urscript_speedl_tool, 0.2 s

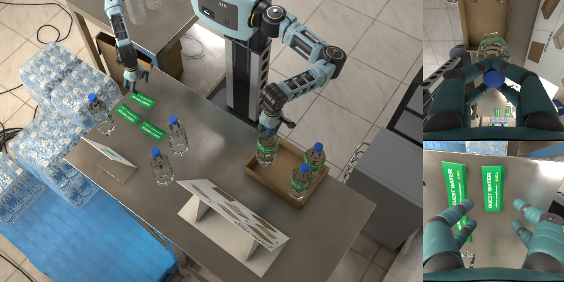R -414 1717 1205, 0 100 0, 54 0 84, 56, tips 19 -36 131, 19 36 132, -19 36 131, -19 -36 131. L 135 1493 836, 0 100 2, -60 1 -80, 0, tips 20 2 128, 19 -8 129, -19 -7 129, -19 8 129. Base. Camera 1840, -4 88 47, 100 5 0

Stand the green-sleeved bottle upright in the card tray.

speedl(in_tool([0.000, 0.000, 0.000, 0.00, 0.00, 0.00]), a=5) # right
rq_move(127) # right
set_thumb([0.000, 0.000, 0.000]) # right
set_index([0.000, 0.000, 0.000]) # right
set_middle([0.000, 0.000, 0.000]) # right
set_ring([0.000, 0.000, 0.000]) # right
speedl(in_tool([0.150, 0.015, 0.020, 0.00, 0.00, 0.00]), a=5) # left
rq_move(255) # left
set_thumb([0.000, 0.000, 0.000]) # left
set_index([0.000, 0.000, 0.000]) # left
set_middle([0.000, 0.000, 0.000]) # left
set_ring([0.000, 0.000, 0.000]) # left
set_base([0.000, 0.000, 0.00])
